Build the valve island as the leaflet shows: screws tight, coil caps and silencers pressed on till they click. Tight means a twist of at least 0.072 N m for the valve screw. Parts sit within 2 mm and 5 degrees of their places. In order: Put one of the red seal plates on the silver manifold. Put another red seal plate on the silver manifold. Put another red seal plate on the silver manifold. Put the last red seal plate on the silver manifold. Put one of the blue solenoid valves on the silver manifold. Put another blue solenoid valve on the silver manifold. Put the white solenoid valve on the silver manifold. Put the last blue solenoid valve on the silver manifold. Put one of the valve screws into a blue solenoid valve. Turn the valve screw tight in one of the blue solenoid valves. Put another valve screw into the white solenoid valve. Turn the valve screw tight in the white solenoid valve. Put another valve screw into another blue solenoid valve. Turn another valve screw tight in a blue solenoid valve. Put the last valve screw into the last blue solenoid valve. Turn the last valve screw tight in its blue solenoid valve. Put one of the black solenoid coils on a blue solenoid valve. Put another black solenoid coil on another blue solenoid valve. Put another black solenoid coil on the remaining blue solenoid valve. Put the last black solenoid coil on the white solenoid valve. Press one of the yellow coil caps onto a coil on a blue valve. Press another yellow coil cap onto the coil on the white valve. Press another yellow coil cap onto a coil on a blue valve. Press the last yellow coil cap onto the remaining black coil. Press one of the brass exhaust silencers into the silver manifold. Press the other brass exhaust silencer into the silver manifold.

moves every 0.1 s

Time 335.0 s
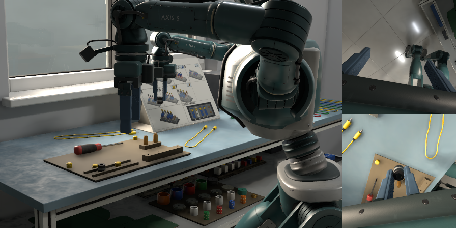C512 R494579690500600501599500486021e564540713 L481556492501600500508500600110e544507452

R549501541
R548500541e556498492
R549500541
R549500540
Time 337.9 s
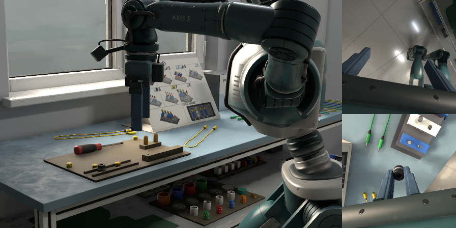C512 R590585774501600502599499486021e618536704 L488556498501600500508500600110e551506459

B480475500
B484480500
B491489500
hold
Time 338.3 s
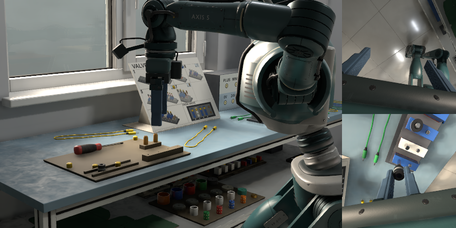C512 R599586783501600501599500486021e626536712 L496556507501600499508500600110e559506467

hold
hold
hold
hold
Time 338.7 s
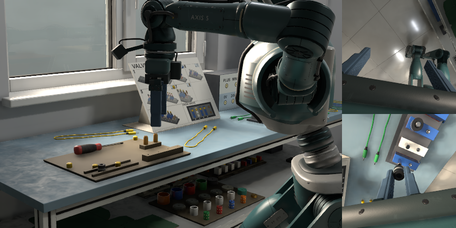C512 R598585782501600501599499486021e626536712 L495556506501600500508500600110e558506466

hold
hold
R500502500
R501504501
R501505501501500499500
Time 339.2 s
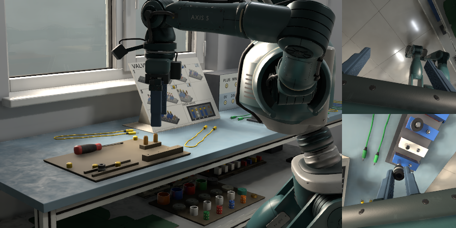C512 R598586783501600501599499486021e626536712 L495556506501600500508500600110e558506466

R500506501
R500505500
R501505500
R501505500
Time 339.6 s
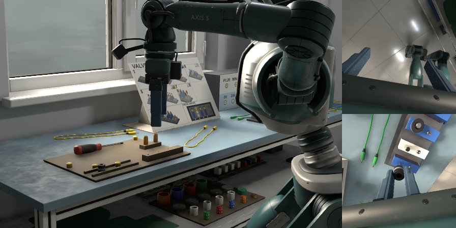C512 R599589783502600502599499486021e626537712 L495556506501600500508500600110e558506466

R500505500
R499505500
R500507500
R500500500
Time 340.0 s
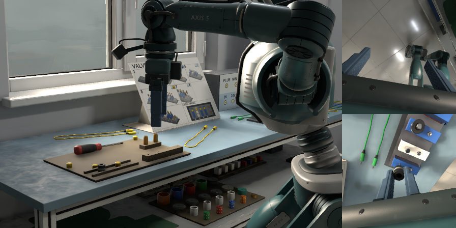C512 R599590783502600503599499486021e626537712 L495556506501600500508500600110e558506466

hold
hold
hold
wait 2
R500499499
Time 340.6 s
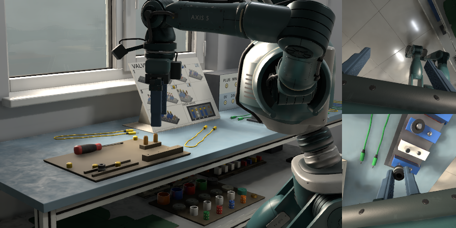C512 R599590783502600502599499486021e626537712 L495556506501600500508500600110e558506466

hold
hold
R500502500
R500504500
R500506499499499499500
